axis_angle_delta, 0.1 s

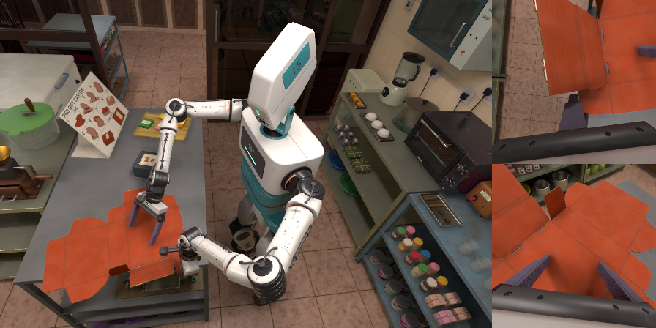R 589 -33 19, 45 27 -85, 52 -86 0, 120. L 469 198 12, 18 -1 -98, -2 -100 0, 0. Base. Camera 502 643 1073, -33 -62 -71, -92 38 9

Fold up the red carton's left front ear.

right position: -0.4 -0.3 -1.7; rotation: -0.40 0.91 -0.05 1.5; gripper: 12.0
left position: 0.2 -0.9 0.3; rotation: 0.99 0.03 0.14 0.1
base: 0.0 0.0 0.0
